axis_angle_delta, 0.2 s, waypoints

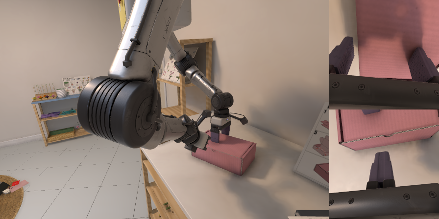R 154 -81 933, 64 38 -67, 51 -86 0, 0. L 303 30 889, -2 -1 -100, -86 -51 3, 94. Base. Camera -136 -646 1293, 23 92 -31, 96 -27 -7

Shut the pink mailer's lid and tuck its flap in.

right position: 1.3 -2.6 0.1; rotation: 0.77 -0.21 -0.60 10.0; gripper: 0.0
left position: 0.5 -1.0 2.8; rotation: 0.60 -0.80 0.05 0.7
base: 0.0 0.0 0.0
